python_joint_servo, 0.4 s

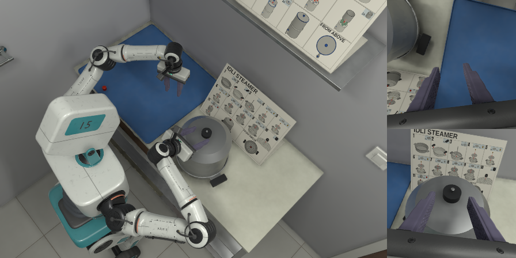R joints 123 50 -84 133 -107 86 79, 472 -144 1135, 82 10 -57, 12 -99 0, 64. L joints 120 17 -94 61 -67 107 -106, 523 115 1099, 0 0 -100, -46 89 0, 47. Torso joints 289. Base. Camera 17 -593 2394, 32 34 -88, 81 -59 6
right.servo_j([2.151, 0.866, -1.470, 2.323, -1.871, 1.499, 1.371])
right.gripper.move(0.064)
left.servo_j([2.086, 0.289, -1.643, 1.066, -1.168, 1.867, -1.845])
left.gripper.move(0.047)
torso.move(0.289)
base.move(0.000, 0.000, 0.000)

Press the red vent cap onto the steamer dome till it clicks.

right.servo_j([2.174, 0.870, -1.444, 2.333, -1.825, 1.524, 1.372])
